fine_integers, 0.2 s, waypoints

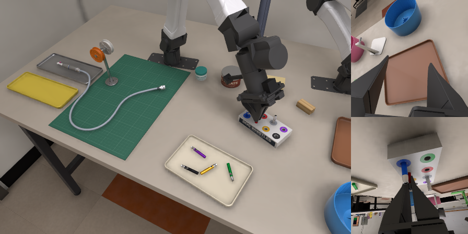R 312 42 42, 31 47 -83, -83 55 0, 7. L 284 307 118, 82 -1 -57, -41 -70 -59, 75. Camera 839 13 602, -62 -26 -74, -32 95 -6
31193,4234,4199,-12274,22893,3767,673,28435,30652,11814,-23071,9787,-12170,7500

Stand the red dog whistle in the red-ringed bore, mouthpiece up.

31188,4227,4832,-12307,22959,3731,0,28435,30650,11815,-23070,9789,-12171,7500
